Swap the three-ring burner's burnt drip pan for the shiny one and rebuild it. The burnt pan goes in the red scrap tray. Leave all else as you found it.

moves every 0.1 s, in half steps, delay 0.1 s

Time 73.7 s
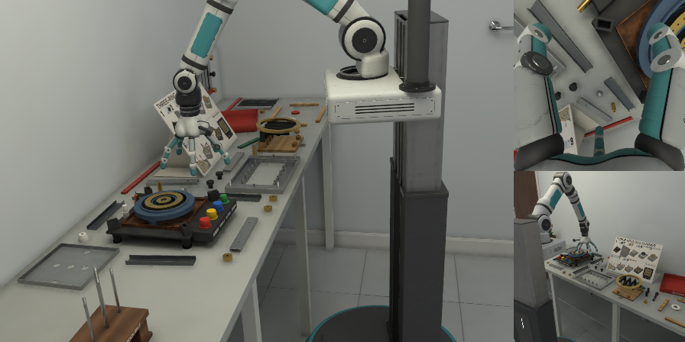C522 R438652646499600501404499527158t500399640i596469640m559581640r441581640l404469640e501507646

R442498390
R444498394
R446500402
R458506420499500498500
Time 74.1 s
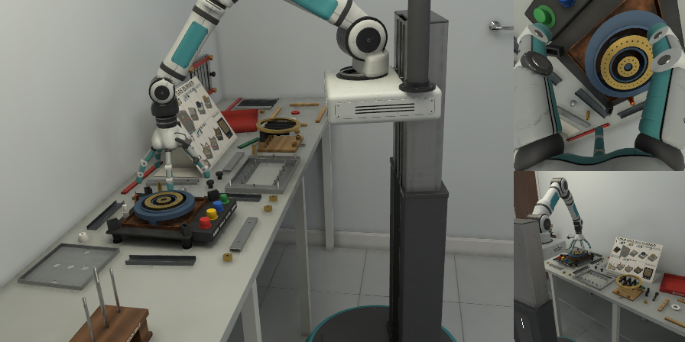C522 R425652621500600501404499527158t500399640i596469640m559581640r441581640l404469640e496515634

R471516445
R484524470498500501500
R495526489
R499516498
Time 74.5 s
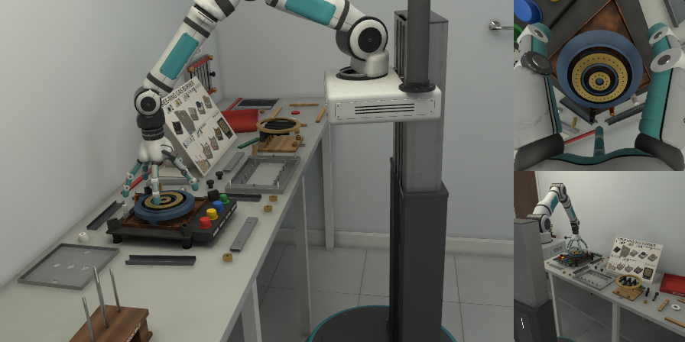C522 R419657611500600500404500528158t500399640i596469640m559581640r441581640l404469640e491524627

R501504502
hold
R504498502
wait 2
R502498503
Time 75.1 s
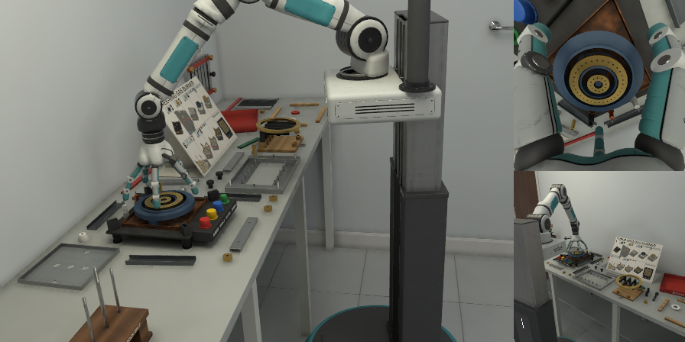C522 R419658610500600500404500528158t500399640i596469640m559581640r441581640l404469640e490525627

R503498505
R503498505
hold
hold
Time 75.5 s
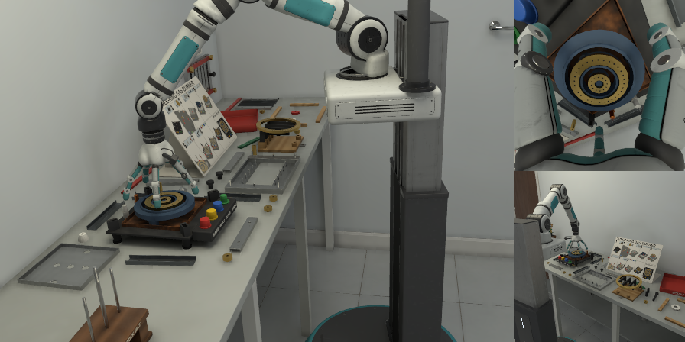C522 R419658611500600500404500528158t500399640i596469640m559581640r441581640l404469640e490524627

R501512502
R504526502
R504536502
R503538501
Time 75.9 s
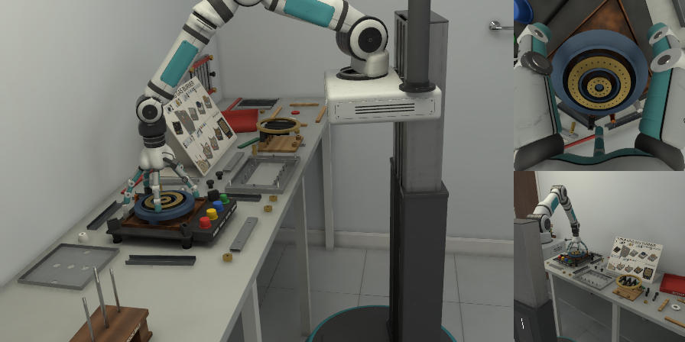C522 R419663611500600500404500528158t500399640i596469640m559581640r441581640l404469640e489528627

R503536501
R501526502
R502514503
hold
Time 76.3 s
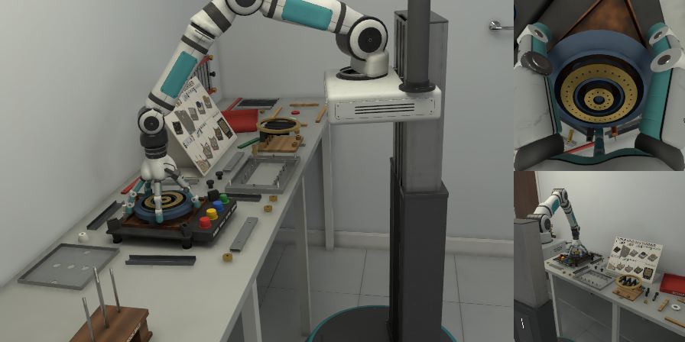C522 R419670611500600500404500528158t500399640i596469640m559581640r441581640l404469640e487532626

hold
Rt500503501i498501501l502501501
Rt500506504i495502504m498497503r502497503l506502504
Rt500509506i492503506m496494505r504494505l509503506
Rt500511505i489504505m494492506r506492506l511503505
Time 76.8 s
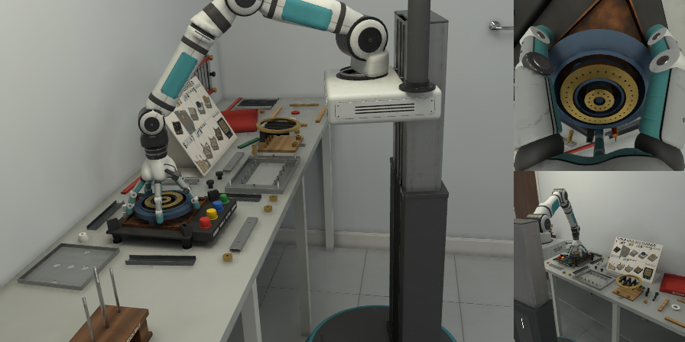C522 R419670611500600500404500528158t500403643i594470642m558580641r442580641l407470642e487532626

Rt500510503i488504504m493490505r507491505l512503504
Rt500497498i497501501m493490503r507490503l501500500
Rt500503501i488503505m493491504r507491504l510503504
Rt500521506i464511509m479472508r521472508l535511508
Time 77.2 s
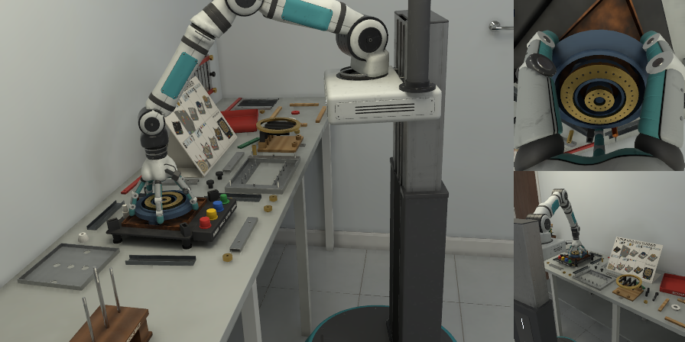C522 R419670611500600500404500528158t500406644i589471644m554573645r446573645l412471644e487532626

Rt500541507i440520504m466454504r535455504l560520504
Rt500545506i433522501m461447501r539448501l566522501
R503498501r539448500l565521500
R503490501t500543505i434519500r538447500l565520500
R501478502m462446501l565519500
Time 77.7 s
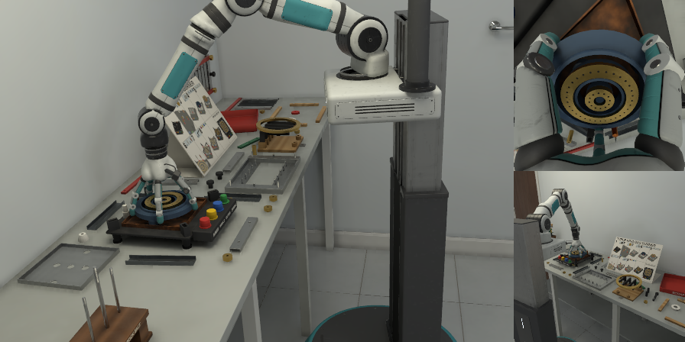C522 R419670611500600500404500527158t500409645i587473645m552573645r447572646l415473646e487532626

R501464502i434518500
R501454502
R501442502
R501436502
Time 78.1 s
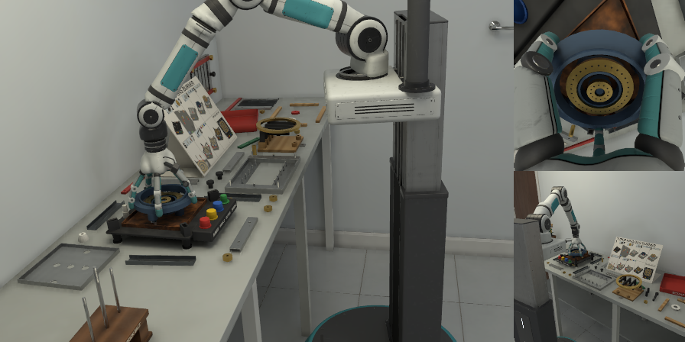C522 R419661611500600500404500528158t500409645i586473645m552573646r447572646l415473646e489526627

R504446502i433517501m463446501
R504464502
R501482502
hold
